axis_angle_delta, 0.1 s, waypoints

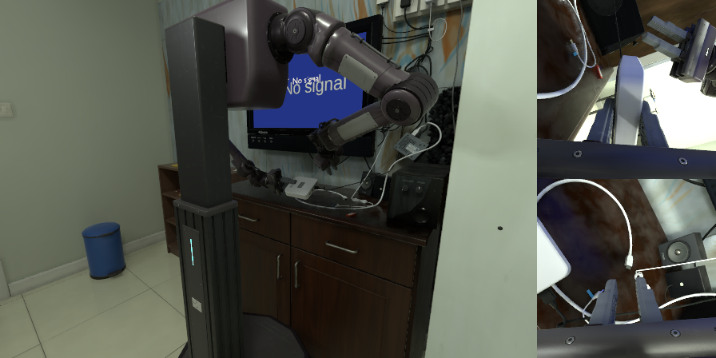R 427 -132 941, 70 16 -69, 69 -42 60, 21. L 358 8 869, 3 -100 -2, -42 -3 91, 27. Base. Camera -547 -613 1145, 74 63 -22, 64 -77 -2

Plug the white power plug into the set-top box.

right position: 0.4 -0.1 -0.2; rotation: 0.18 0.60 -0.78 9.1
left position: -0.5 0.1 0.0; rotation: -0.19 0.95 -0.26 4.7; gripper: 0.0
base: 0.0 0.0 0.0
